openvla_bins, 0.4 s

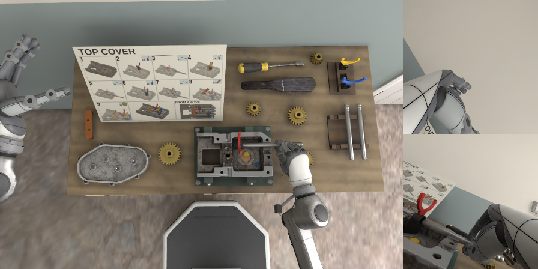R 245 35 993, -27 -54 79, -1 -82 -57, 1, tips 17 39 134, 18 62 136, 7 49 68, -11 46 60. L -293 -126 576, 79 -61 2, 60 78 -18, 104, tips 9 10 133, 25 -112 135, 7 -113 135, -11 -113 131. Base. Camera 1051, -1 -18 -98

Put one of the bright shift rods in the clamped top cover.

121 128 128 129 126 129 0 128 128 128 128 128 128 128 128 128 128 128 128 128 128 128 128 128 128 255 128 128 128 128 128 128 128 128 128 128 128 128 128 128 128
